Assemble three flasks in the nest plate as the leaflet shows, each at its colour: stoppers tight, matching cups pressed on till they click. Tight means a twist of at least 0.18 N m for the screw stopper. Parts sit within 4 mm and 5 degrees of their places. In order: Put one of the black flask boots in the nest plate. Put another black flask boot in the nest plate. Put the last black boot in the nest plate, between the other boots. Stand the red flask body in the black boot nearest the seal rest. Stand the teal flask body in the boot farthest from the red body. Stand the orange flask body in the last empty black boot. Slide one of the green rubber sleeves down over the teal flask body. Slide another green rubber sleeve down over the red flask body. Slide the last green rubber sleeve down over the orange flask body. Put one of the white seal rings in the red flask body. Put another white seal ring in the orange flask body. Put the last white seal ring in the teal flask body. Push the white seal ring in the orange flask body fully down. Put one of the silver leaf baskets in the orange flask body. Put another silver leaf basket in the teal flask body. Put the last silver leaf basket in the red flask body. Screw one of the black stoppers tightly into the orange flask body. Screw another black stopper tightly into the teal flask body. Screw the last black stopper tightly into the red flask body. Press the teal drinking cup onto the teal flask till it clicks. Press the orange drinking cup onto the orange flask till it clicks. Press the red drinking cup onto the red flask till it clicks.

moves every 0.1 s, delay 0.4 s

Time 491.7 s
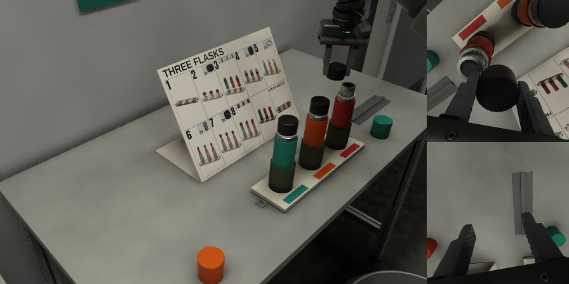C535 R627606570501600500579499439056e687522578 L576613489500600499400500510043e543521444

hold
hold
hold
hold
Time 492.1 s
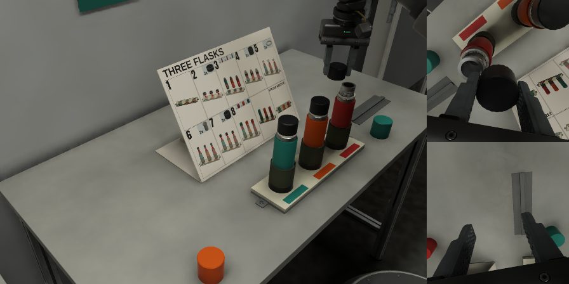C535 R628606570500600500579500439056e687522578 L577613489499600500400499510043e543521443

L512501499 B500500500
L522503498
L525505499
L520506499
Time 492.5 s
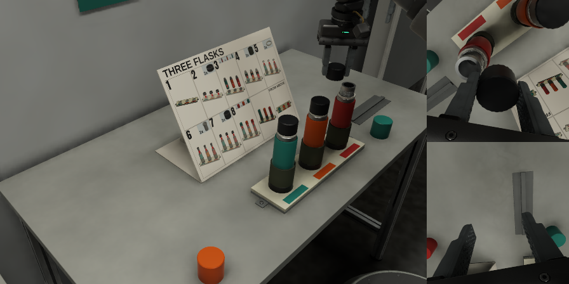C535 R628606570500600500579500439056e687522579 L577613489499600500400499510043e543521443

L512506499
L507507499
L503507499
L501508499
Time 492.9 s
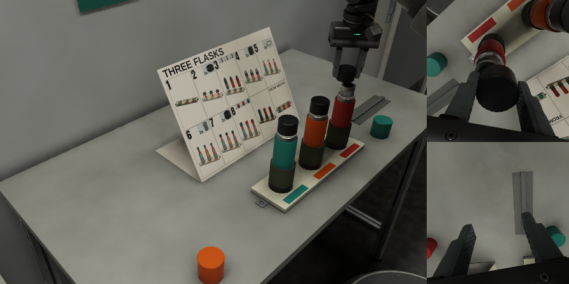C535 R628606570500600500579500439056e686522579 L586615488499600499400499510043e546522448

L500507500
L500507500
hold
hold
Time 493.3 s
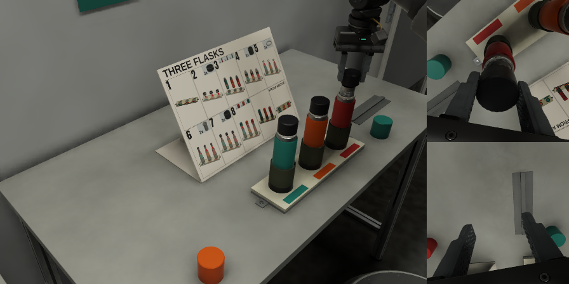C535 R628606570500600500579500439056e687522579 L587618488500600499400500510043e547524449

hold
L500508500
L500515500500504500500
L500514500500523500500
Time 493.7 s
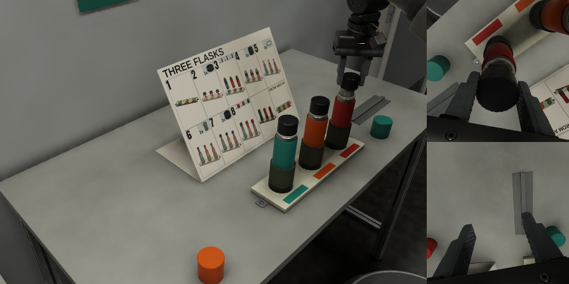C535 R628606570500600500579500439056e687522579 L587619488500600500400500510043e547526450

L500512499500546499500e503500502
L499510500499559498500
L498502501500561500500
L500502500501561500500
L500501500501561500500e505491500
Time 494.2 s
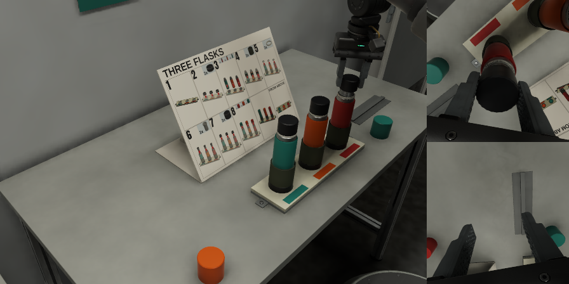C535 R629606569500600500579500439056e687523579 L588622488498600500404498529043e547527451

L500502500501561500500
L500502501501561500500
L500501501501562500500
L500502501500562500500e506491500
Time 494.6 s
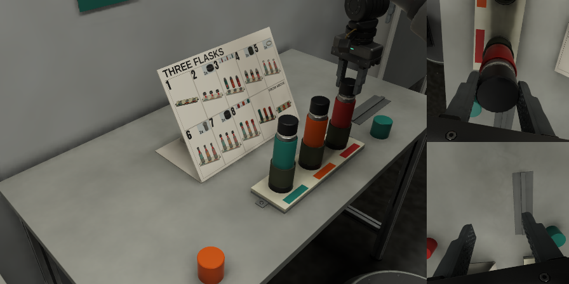C535 R628606569500600500579500439056e687522579 L587623488499600500458500591043e549524451

L500502501500562500500
L501501500500562500500
L501501500500561499500e505492500
L500501500500562499500
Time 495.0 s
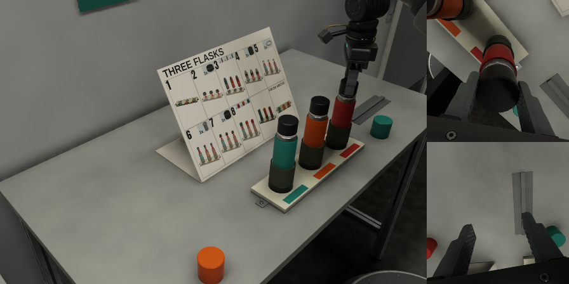C535 R628606570500600500579500439056e687522579 L587623488499600500539500592043e551521451

L501501500500561499500
L501501500500562499500e506493500
L501501500500562499500
L501501500500562499500
